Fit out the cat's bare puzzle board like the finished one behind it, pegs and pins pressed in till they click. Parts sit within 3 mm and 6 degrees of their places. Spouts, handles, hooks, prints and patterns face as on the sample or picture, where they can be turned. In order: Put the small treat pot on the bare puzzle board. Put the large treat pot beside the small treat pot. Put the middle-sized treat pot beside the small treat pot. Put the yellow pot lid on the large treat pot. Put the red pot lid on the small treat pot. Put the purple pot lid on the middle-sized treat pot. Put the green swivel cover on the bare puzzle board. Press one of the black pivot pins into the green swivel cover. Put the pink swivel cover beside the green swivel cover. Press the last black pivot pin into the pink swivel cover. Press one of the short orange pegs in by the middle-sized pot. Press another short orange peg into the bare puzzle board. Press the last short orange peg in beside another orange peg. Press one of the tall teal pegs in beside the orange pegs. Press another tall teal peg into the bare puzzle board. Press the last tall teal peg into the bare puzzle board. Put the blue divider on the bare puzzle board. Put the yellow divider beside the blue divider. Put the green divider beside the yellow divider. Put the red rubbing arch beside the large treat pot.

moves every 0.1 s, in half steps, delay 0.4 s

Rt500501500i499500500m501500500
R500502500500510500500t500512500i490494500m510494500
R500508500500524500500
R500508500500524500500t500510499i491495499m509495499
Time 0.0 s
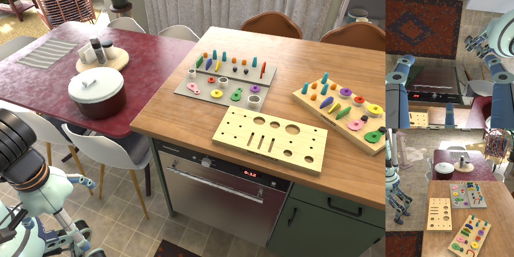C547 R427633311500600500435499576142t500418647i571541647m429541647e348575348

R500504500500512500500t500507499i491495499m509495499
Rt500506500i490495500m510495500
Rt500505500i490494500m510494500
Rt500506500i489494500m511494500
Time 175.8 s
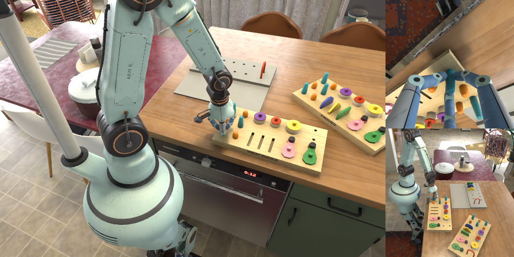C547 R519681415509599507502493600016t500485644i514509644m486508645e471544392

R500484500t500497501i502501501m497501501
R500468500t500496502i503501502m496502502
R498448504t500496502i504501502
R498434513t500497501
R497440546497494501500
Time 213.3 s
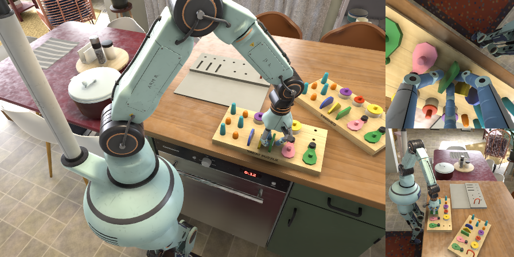C547 R561682399498600501408498539024t500477646i515511646m485510645e499557389

R502448519
R504448542m499500500
R506458572
R511470595503500499500
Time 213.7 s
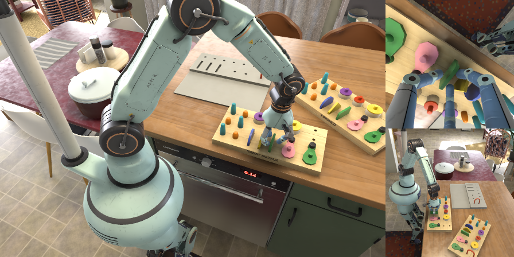C547 R561678399498600501408498539030t500477646i520512646m481512646e498556389

R512480602505500498500
R511486604506500496500
R510492601506500496500
R512494602508502497500
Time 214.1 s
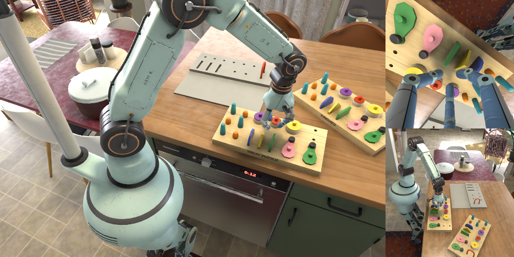C547 R562668411498600500408498539030t500477646i520512646m480512646e493554392

R511492604508502497500
R509492603508502497500
R512492602506500496500
R512492600506500496500
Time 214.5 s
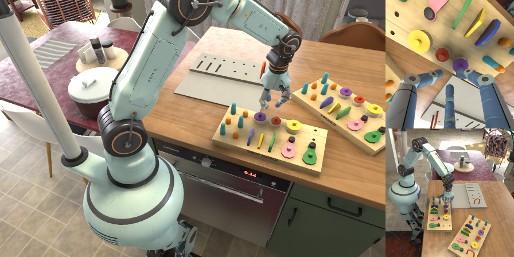C547 R564665433501600504408499539030t500477646i520512646m480512646e494557400

R511494604508502497500
R511494604508502497500
R510492601506500496500
R510494601507500495500
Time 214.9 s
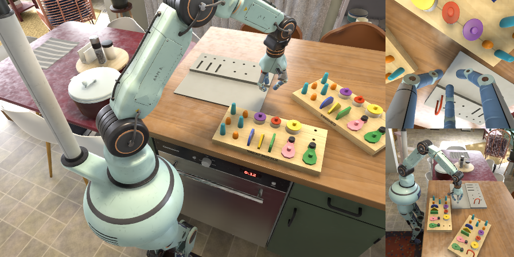C547 R567663456503600508408499540030t500477646i520512646m480512646e497562409

R510496601506500496500
R512502602506502496500
R512510600505502498500
R509524585505500498500
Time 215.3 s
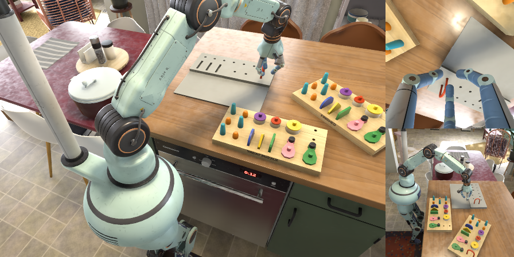C547 R569662479505599513409499541030t500477646i520512646m480512646e499570419

R507540557
R504542531
R503536513
R501524503
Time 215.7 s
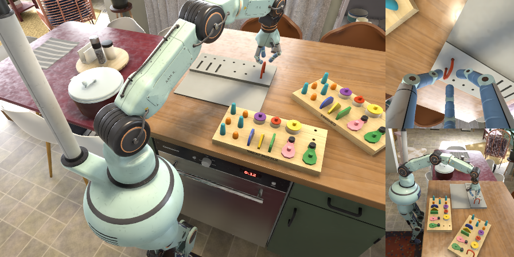C547 R571663501507599516409499541030t500477646i520512646m480512646e503585430

hold
hold
hold
hold
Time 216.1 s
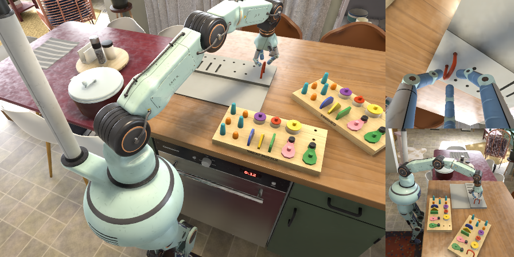C547 R572671507507598517409500541030t500477646i520512646m480512646e505595436

Rt500504500i496498500m504498500
hold
Rt500504500i496498500m504498500
Rt500504500i496497500m504497500
Rt500504500i496497500m504497500
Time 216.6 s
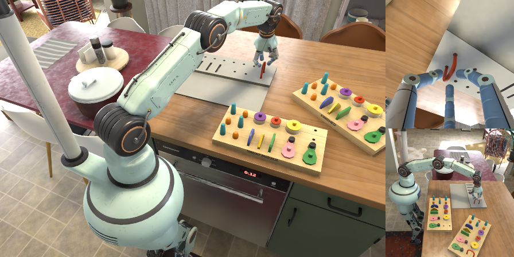C547 R572672507507598517409500541030t500477646i520512646m480512646e506595436

Rt500504500i496497500m504497500
Rt500504500i496498500m505498500
Rt500504500i496498500m505498500
Rt500499500i500500499m505497500
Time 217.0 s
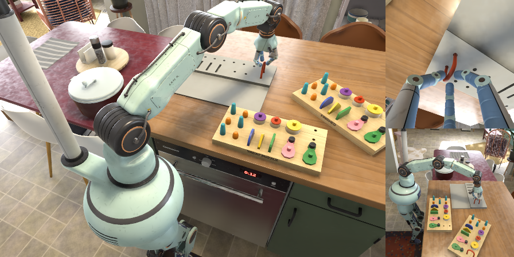C547 R572672507507598517409500541019t500482646i515509646m485509647e506595436

Rt500504498i494496497m506496497
Rt500513493i484490490m514491490
Rt500521488i477486483m521487482
Rt500522487i480486484m520486483
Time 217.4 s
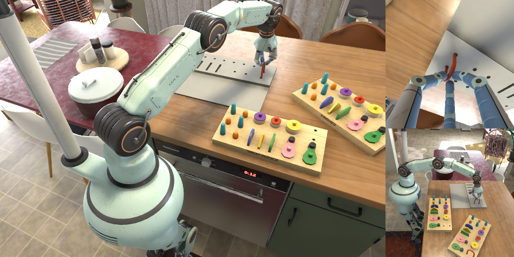C547 R572672507507598517409500541011t500486647i512507647m489507647e505595436

R500496500i483487487m520486484
R500488500t500520489i481487485
R500474500m520486483
R504464488
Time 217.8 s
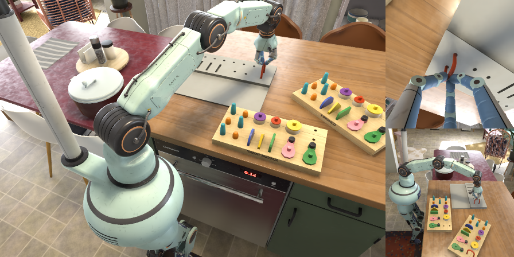C547 R572672507507598517409500541002t500487646i505505643m494505644e506595436

R509456469
R517458444
R524466420
R527480406
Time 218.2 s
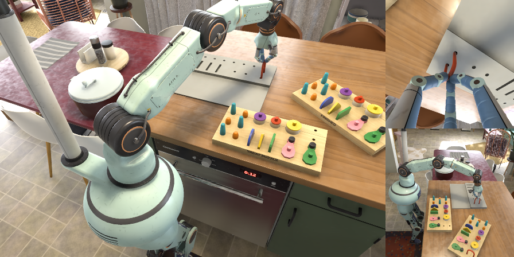C547 R572668507507598517409500541002t500488645i505505644m494506645e505594435

R529488403
R529492403
R530494401
R530496401
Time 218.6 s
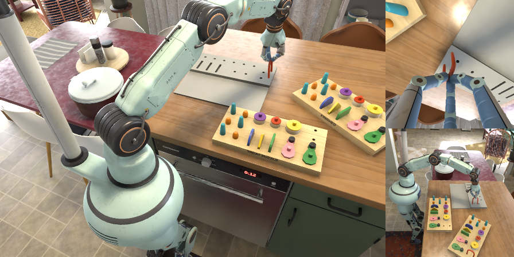C547 R576660493508598518409500541002t500488645i505506644m494506645e505584428

R530496401
R529496403
R529496403498502499500
R529496403
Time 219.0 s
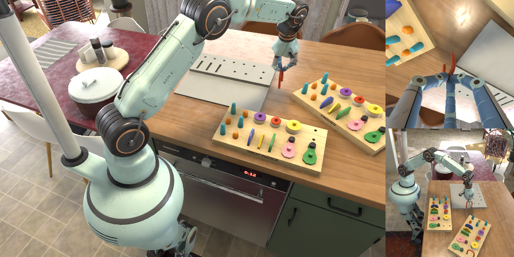C547 R583658471507598518409499541002t500488645i505506644m494506645e506575417

R530496403
R530498403
R530498401
R530500401
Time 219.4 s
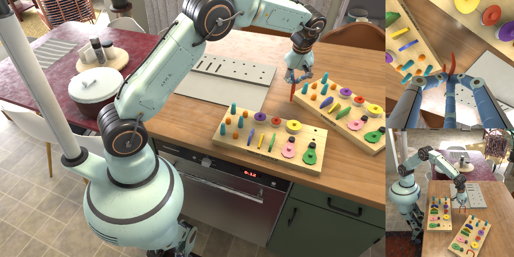C547 R589657449508598518409500542002t500488645i505506644m494506645e507570406

R530506403
R526516417
R520526434
R514530453
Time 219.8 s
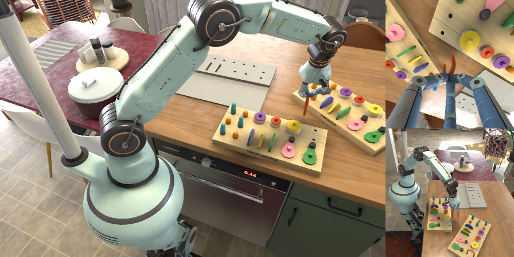C547 R596657428508598518409500542002t500488645i505506644m494506645e509568397

R507528477
R501520494
R500510500500502500500
hold
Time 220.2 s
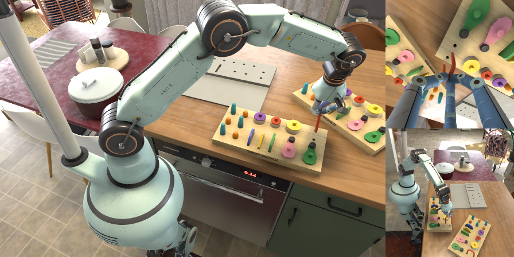C547 R601661411508598518409500542002t500488645i505506644m494506645e513570389

hold
hold
R502500501499498506500
R504502500496498512500
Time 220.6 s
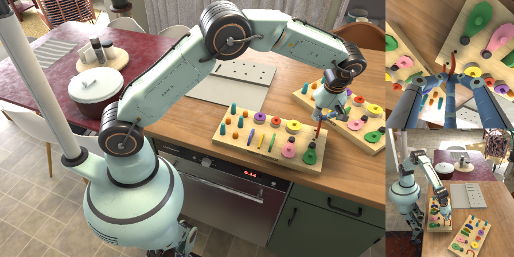C547 R601665409508598518410499543002t500488645i505506644m494506645e515571388

R504504500495498515500
R504502500497498514500
R503502499497500510500
R500504500
R500506500499500502500
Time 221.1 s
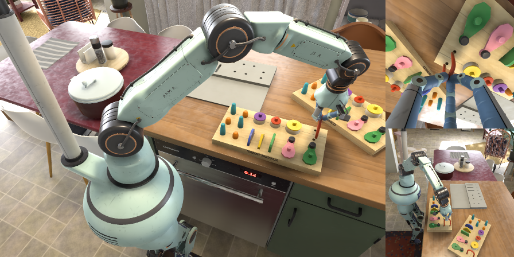C547 R602665409503599517409496542002t500488645i505506644m494506645e517574388

R500508500
R500508500
R500508500
hold
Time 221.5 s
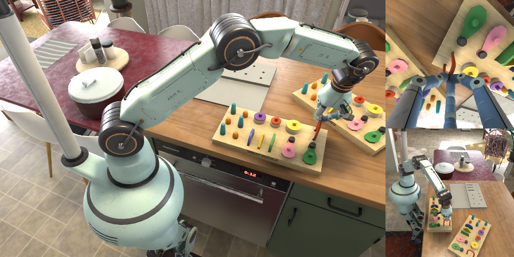C547 R602665409496599514410490542002t500488645i505506644m494506645e521579389

hold
hold
R500512500t500527482i472481473m529481471
R500520500t500531477i468479465m533478463
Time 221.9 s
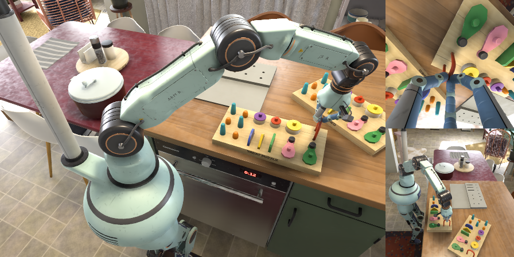C547 R602667409496599514410490542002t500488645i505506644m494506645e521580389

R500522500t500532476i467478464m534478462
R500522500
R500524500
R500524500
R502524501
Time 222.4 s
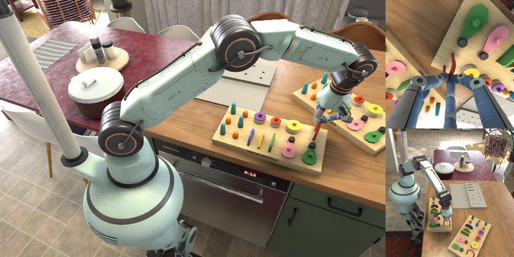C547 R602668409496599514410490542001t500489645i504506643m495506644e522580389

R502524501
R499522502
hold
R499516502
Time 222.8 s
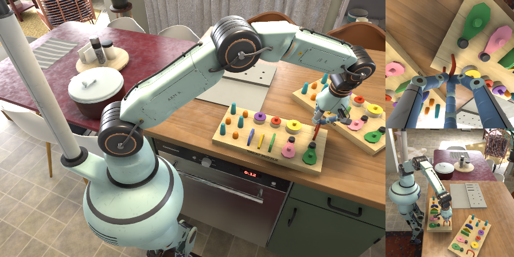C547 R602670409496599514410490542001t500490644i504506643m495506644e522581389

R502510501
R502506501
R499500502
R499500502
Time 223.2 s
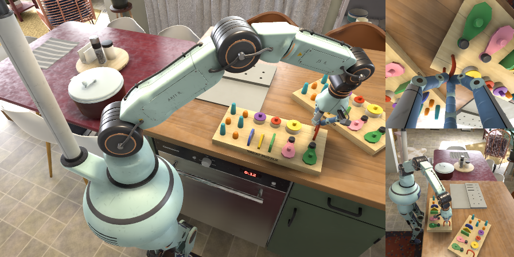C547 R602671409496599514410491542001t500490644i504506643m495506644e522581389

Rt500529478i469478466m533478464
Rt500526482i472480472m530480470
Rt500523485i475482477m526482475
Rt500516491i482487486m519486485
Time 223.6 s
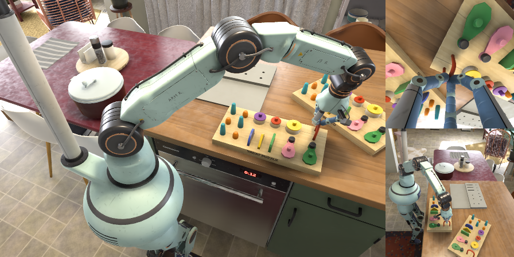C547 R602670409496599514410490542001t500490644i504506643m495506644e522581389

Rt500506497i493495496m507495496
Rt500499500i501500500m499500500
Rt500498500i502501500m498502500
Rt500496499i504502499m496502499
Rt500491500i511504501m489504501
Rt500489501i514505502
Rt500495502i511503503m492503502
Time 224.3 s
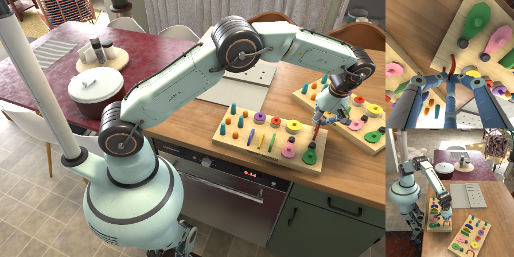C547 R602670409496599514410490542005t500487645i506507644m493507645e522581389

R500498500i505501502m496501501
R500486500
R500468500m498500500
R500448500
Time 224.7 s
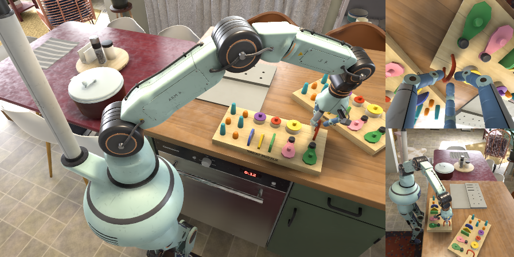C547 R602670409495599514410490542025t500477646i517511645m484510646e522581389

R498436499
R488428496
R477428493
R466446492
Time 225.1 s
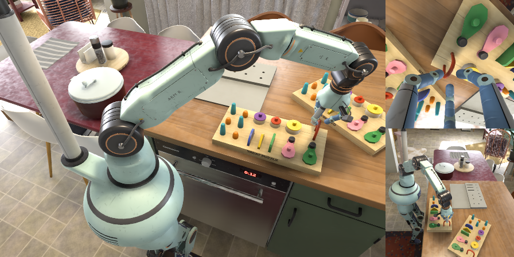C547 R602666409496599514410490542028t500478647i520512647m481511646e521580389

R464470491
R479488494
hold
R500502500
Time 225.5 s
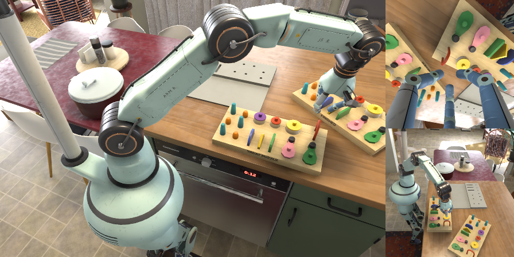C547 R599650408496599514410490542029t500478647i520512647m480511646e517573388

hold
hold
hold
hold
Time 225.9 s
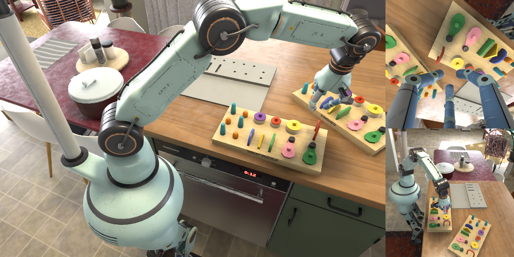C547 R595648407496599514410490542029t500478647i520512647m480511646e512568387

hold
hold
hold
hold
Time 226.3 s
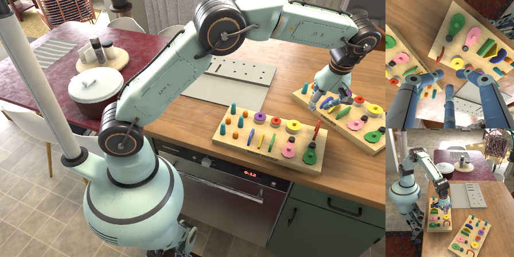C547 R595648407496599514410490542029t500478647i520512647m480511646e512568387

hold
hold
hold
hold
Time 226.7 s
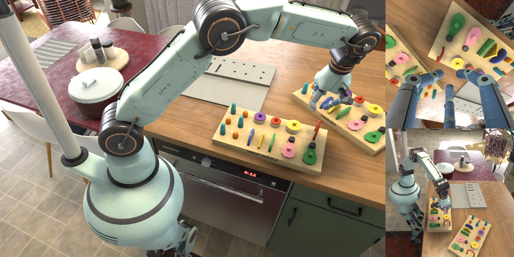C547 R595648407496599514410490542029t500478647i520512647m480511646e512568387

done
